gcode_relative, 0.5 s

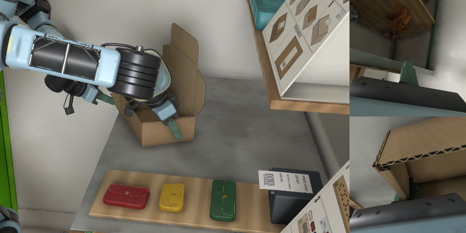R 556 -109 28, 47 -2 -88, -1 100 -2, 9. L 458 256 -16, 84 14 -53, -17 99 -1, 0. Base. Camera 78 -1292 694, 33 84 -43, 94 -35 4

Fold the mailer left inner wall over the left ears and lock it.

T1 G91 G1 X0.0 Y0.0 Z0.0 A0.0 B0.0 C0.0 S0.1
T2 G91 G1 X7.3 Y-8.5 Z48.7 A-7.8 B-2.4 C-9.3 S0.0
